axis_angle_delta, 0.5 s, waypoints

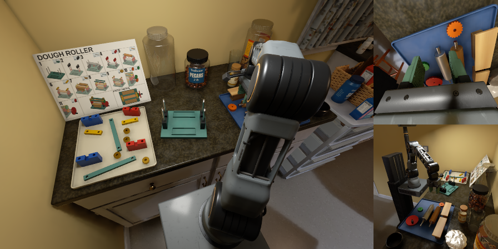R 433 -263 142, 3 -1 -100, 99 -14 3, 48. Base. Camera 12 142 602, 59 -20 -78, -32 -95 0

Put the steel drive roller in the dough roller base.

position: -0.5 -12.3 -5.4; rotation: -0.93 0.01 0.38 19.4; gripper: 4.6
base: 0.0 0.0 0.0
